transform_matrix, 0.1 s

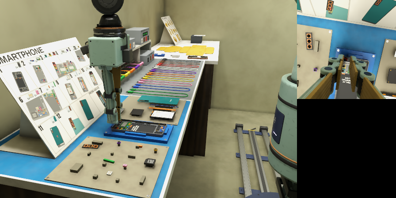R 667 302 860, 0 2 -100, 3 -100 -2, 15. Camera 363 976 1181, 26 -90 -35, -96 -27 -1
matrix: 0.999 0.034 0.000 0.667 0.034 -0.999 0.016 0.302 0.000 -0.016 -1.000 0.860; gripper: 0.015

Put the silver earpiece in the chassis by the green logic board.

matrix: 1.000 0.013 0.002 0.668 0.013 -1.000 -0.002 0.282 0.002 0.002 -1.000 0.851; gripper: 0.012
